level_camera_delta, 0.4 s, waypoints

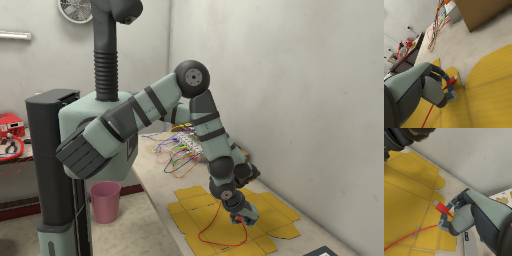R 195 531 639, -4 98 21, 99 1 15, 5, tips 15 26 91, 16 50 92, 5 38 54, -8 36 47. L 197 628 923, 8 99 10, 76 0 -65, 2, tips 15 -29 89, 17 -48 92, 5 -38 53, -9 -36 48. Base. Camera 647, 3 33 94, 100 -8 0

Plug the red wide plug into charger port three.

R497497498500504500495t500505498i500494497m500500500r500499500 L492445497500522500499t501492497i501509495m500500499r500500500 B500500500
